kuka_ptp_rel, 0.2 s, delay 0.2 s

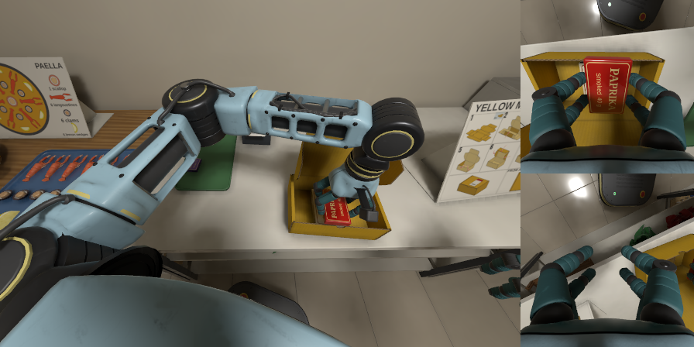R joints 111 107 -92 130 110 -101 -62, 299 -360 156, 0 24 -97, 0 97 24, 36, tips 19 -26 131, 19 26 131, -19 26 131, -19 -26 131. L joints 95 4 -86 94 95 -94 15, 373 -75 129, 0 0 -100, -26 96 0, 52, tips 18 34 131, 19 -34 131, -19 -34 131, -19 34 131. Torso joints 609. Base. Head 20 52. Camera 123 25 503, 58 22 -78, 35 -94 0

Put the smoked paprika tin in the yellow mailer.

R: PTP_REL {A1 0.01, A2 0.06, A3 0.03, A4 0.05, A5 0.01, A6 -0.02, A7 0.00}
R: GRIP(36.7)
L: PTP_REL {A1 -0.59, A2 -1.82, A3 -0.44, A4 -6.20, A5 -1.03, A6 0.20, A7 -4.46}
L: GRIP(37.0)
